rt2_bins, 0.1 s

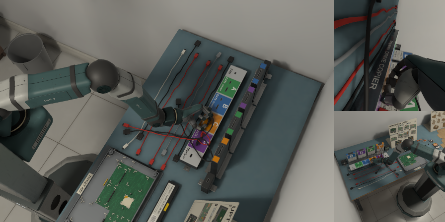R 401 -580 39, -10 -83 -55, 97 -21 14, 9, tips 17 30 106, 18 63 107, 6 45 63. Base. Camera -209 -755 1431, 39 23 -89, 38 -92 -7

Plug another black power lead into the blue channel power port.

0 128 128 128 128 128 128 255 128 129 127 128 127 128 128 128 128 128 128 128
